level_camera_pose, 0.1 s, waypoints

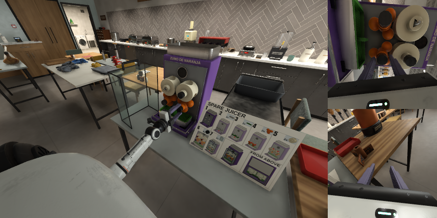R 501 552 -72, 82 53 21, -4 43 -90, 56. L 100 440 600, 61 0 79, -17 -98 13, 52. Base. Head 40 36. Camera 622, 0 59 81, 100 0 0
R625638232582553521496543410056 L525610400561500579483402513052 B500500500 E500500

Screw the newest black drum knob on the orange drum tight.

R625638232582552522496543410056 L525610400561500579485402512030 E497500
